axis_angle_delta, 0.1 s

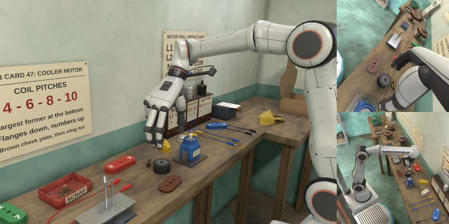R 528 -139 121, -3 -9 -100, 31 95 -9, 109, tips 22 2 177, 34 131 178, 9 134 178, -14 57 94, -30 56 84. Camera 267 637 448, 31 -91 -29, -94 -33 2

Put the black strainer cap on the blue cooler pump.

position: 1.3 2.4 -3.5; rotation: -0.40 -0.07 0.91 2.8; gripper: 8.9; thumb: 0.0 1.1 0.0; index: 0.0 -1.2 0.0; middle: 0.0 -1.2 0.0; ring: 0.0 0.0 0.0; little: 0.0 0.0 0.0
